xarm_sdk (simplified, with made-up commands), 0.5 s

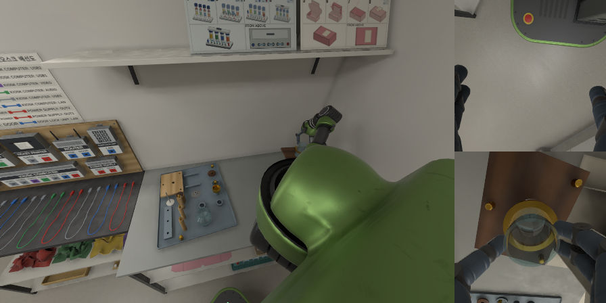R 247 -898 1049, -1 1 -100, -95 32 2, 47, tips 0 -32 145, 12 33 146, -12 32 146. L 73 219 742, 13 0 -99, -99 0 -13, 126, tips 0 75 145, 12 -74 147, -12 -74 147. Base. Head -47 41. Camera 88 -65 1616, 52 -55 -65, -73 -68 0
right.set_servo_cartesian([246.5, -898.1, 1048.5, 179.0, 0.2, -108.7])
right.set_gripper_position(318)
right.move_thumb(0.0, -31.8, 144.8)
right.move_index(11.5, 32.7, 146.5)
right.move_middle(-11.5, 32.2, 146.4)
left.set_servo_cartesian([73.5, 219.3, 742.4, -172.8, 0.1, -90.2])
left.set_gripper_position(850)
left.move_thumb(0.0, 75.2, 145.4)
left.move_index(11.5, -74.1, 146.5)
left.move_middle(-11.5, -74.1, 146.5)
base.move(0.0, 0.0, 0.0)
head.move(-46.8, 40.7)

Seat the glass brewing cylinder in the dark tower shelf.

right.set_servo_cartesian([246.0, -898.5, 1034.6, 179.0, 0.2, -108.7])
right.set_gripper_position(220)
right.move_thumb(0.0, -17.2, 142.0)
right.move_index(11.5, 19.4, 143.6)
right.move_middle(-11.5, 20.0, 144.2)
left.set_servo_cartesian([73.6, 219.5, 742.4, -172.8, 0.0, -90.2])
base.move(-0.1, 0.2, 0.0)
